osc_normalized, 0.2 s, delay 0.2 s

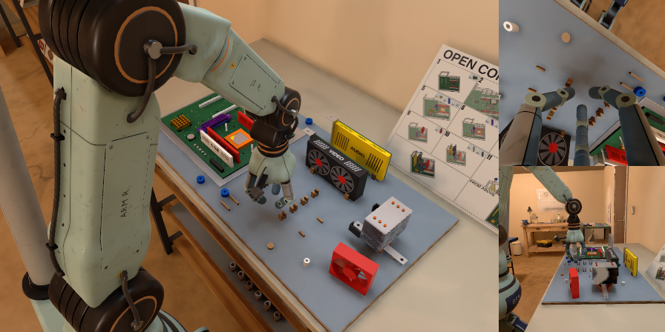R 336 69 67, 1 1 -100, -1 100 1, 26, tips 0 -21 146, 18 10 146, -18 10 146. Base. Camera -29 -344 726, 42 56 -71, 78 -63 -4

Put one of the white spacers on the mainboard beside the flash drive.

[-0.032, -0.154, -0.011, 0.000, 0.000, 0.000, 0.63, 0.000, 0.000, 0.000, 0.000, 0.000, 0.000, 0.000, 0.000, 0.000, 0.000, 0.000, 0.000]
